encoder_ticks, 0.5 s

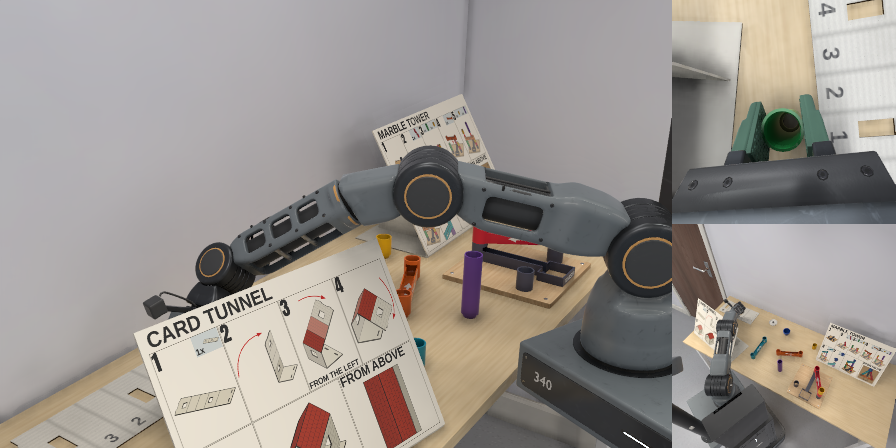R joints 40 69 54 50 50 84, 637 -339 72, 59 28 -76, 42 -91 0, 32. Torso joints 522. Base. Camera 1011 681 765, -50 -78 -38, -84 54 0
2504,2834,2657,2623,2619,3004,32,522,0,0,2048

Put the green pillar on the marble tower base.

2526,2730,2796,2650,2583,2980,0,522,0,0,2048
